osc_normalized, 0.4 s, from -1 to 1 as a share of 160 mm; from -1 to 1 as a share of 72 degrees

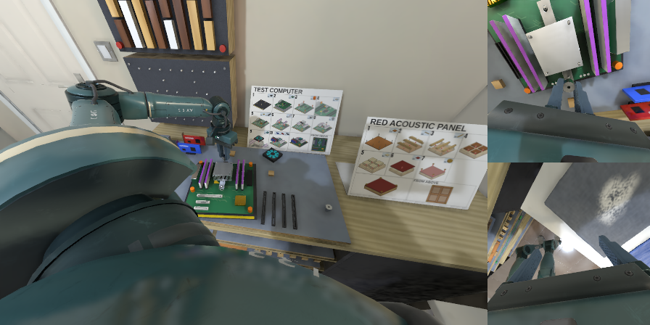R 362 -380 216, 0 0 -100, 0 -100 0, 110. L 377 477 98, 1 0 -100, -24 97 0, 21. Base. Head 46 44. Camera 86 59 549, 50 51 -70, 72 -69 0

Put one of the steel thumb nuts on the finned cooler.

[0.000, 0.000, 0.000, 0.000, 0.000, 0.000, -1.00, 0.003, -0.001, -0.038, 0.000, 0.000, 0.003, 0.99, 0.000, 0.000, 0.000, 0.000, 0.000]
